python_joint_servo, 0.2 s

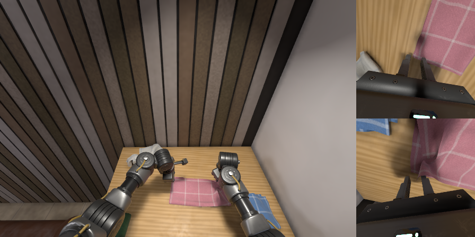R joints 23 1 -16 76 25 -87 147, 588 -229 857, 20 -9 -98, -39 91 -16, 28. L joints 35 -4 -26 58 -44 -69 -23, 602 28 858, 23 -17 -96, -97 1 -24, 27. Torso joints 901. Base. Head 0 38. Camera 137 0 1610, 79 0 -62, 0 -100 0
right.servo_j([0.398, 0.014, -0.280, 1.319, 0.430, -1.525, 2.561])
right.gripper.move(0.028)
left.servo_j([0.603, -0.067, -0.445, 1.017, -0.760, -1.208, -0.399])
left.gripper.move(0.027)
torso.move(0.901)
base.move(0.000, 0.000, 0.000)
head.move(0.000, 0.664)

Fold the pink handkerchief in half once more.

right.servo_j([0.387, 0.024, -0.266, 1.392, 0.406, -1.536, 2.513])
left.servo_j([0.573, -0.033, -0.464, 1.132, -0.746, -1.215, -0.374])
